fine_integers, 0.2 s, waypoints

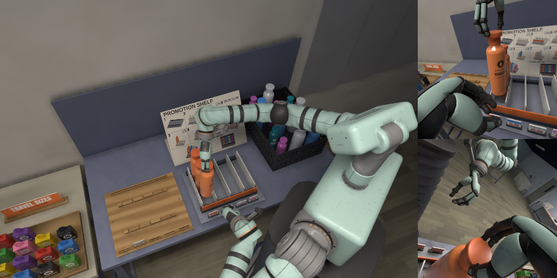R 470 48 318, -1 0 -100, -47 88 1, 38, tips 13 13 105, 21 64 105, 5 63 105. L 291 109 225, 8 -57 -82, -99 -16 1, 13, tips 13 -27 104, 20 -52 106, 6 -52 105. Base. Camera 48 576 1348, 38 -49 -79, -80 -60 -1
47033,4842,31784,7634,-30387,-108,3769,1273,1277,10464,2073,6356,10541,505,6255,10522,29111,10868,22519,20289,-17243,6376,1256,1268,-2695,10448,1993,-5201,10555,561,-5220,10508,0,0,0

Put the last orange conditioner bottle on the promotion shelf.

47360,5235,31428,8458,-30281,-77,2319,1522,3458,10046,1894,5163,10315,494,5270,10208,29043,10839,22542,20288,-17263,6384,1240,1276,-2681,10449,1993,-5207,10554,560,-5225,10506,-3,-3,5
